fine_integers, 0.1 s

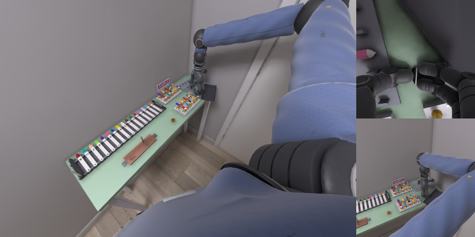R 752 -473 2, 0 0 -100, -99 -11 0, 7, tips 0 -16 158, 15 14 159, -15 13 159. Base. Camera 126 -39 574, 58 -27 -77, -42 -91 0
75231,-47282,182,-23334,20994,43,680,0,-1550,15813,1517,1447,15948,-1517,1313,15945,0,0,0

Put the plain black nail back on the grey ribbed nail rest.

75207,-47213,471,-23331,20991,62,595,0,-1539,15783,1517,1342,15918,-1517,1301,15930,-3,-4,-1
